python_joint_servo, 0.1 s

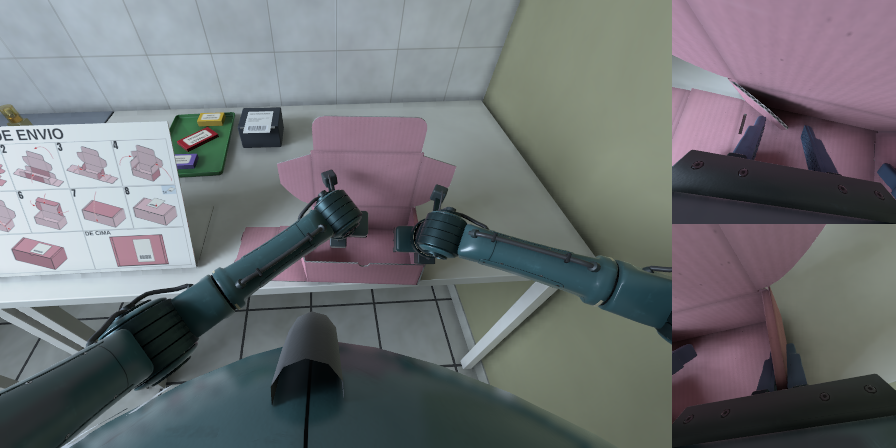R joints 43 43 -71 103 22 -70 70, 507 -200 853, 55 -7 -83, -10 -99 2, 9. L joints 40 -1 -58 72 9 -75 51, 552 -41 856, 53 -6 -85, -10 -100 1, 50. Torso joints 472. Base. Head -4 49. Camera 107 -5 1396, 65 -4 -76, -6 -100 0
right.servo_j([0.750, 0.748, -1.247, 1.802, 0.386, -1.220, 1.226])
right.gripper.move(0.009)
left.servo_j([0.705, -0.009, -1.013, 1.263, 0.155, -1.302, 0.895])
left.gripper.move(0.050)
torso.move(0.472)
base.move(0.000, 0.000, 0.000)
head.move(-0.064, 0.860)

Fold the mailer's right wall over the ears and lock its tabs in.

right.servo_j([0.751, 0.744, -1.250, 1.800, 0.380, -1.224, 1.225])
right.gripper.move(0.000)
left.servo_j([0.747, -0.070, -1.005, 1.143, 0.160, -1.254, 0.879])
head.move(-0.064, 0.858)
